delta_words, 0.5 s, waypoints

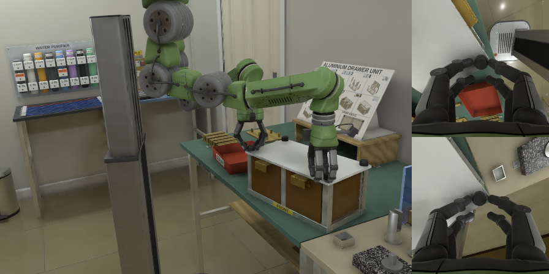R 293 442 979, 0 100 0, -3 0 -100, 27, tips 19 -22 147, 18 21 146, -18 21 146, -18 -21 146. L 130 443 1267, 0 100 0, -100 0 3, 25, tips 19 21 146, 18 -21 146, -18 -19 145, -18 19 145. Base. Camera 621, -2 30 95, 100 6 0

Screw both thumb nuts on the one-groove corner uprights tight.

R right 1 up 1 away 5 cw 12 close 8t500504500i500497501m500497501r500502500 L right 3 up 2 cw 12 close 12t500496500i500507499m500503500r500497500 B500500500
